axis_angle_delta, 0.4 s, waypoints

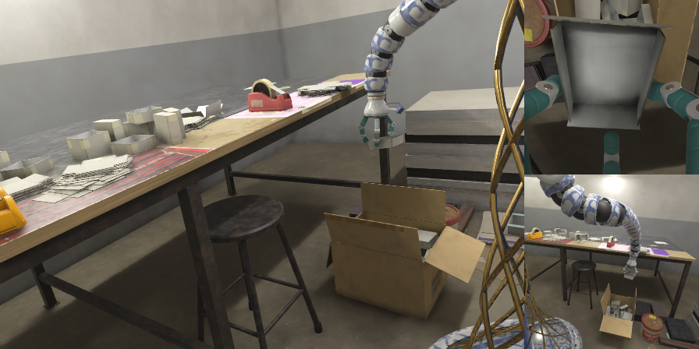R 801 -14 604, -2 7 -100, -14 99 7, 79, tips 0 -58 146, 38 24 147, -35 20 146. Camera -535 587 1009, 94 -11 -32, -17 -97 -15

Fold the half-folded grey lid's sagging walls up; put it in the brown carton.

position: 0.5 -1.3 -13.5; rotation: 0.10 -0.50 -0.86 18.7; gripper: 6.5; thumb: 0.0 0.3 0.1; index: -0.3 -0.4 0.0; middle: 0.0 0.0 0.0
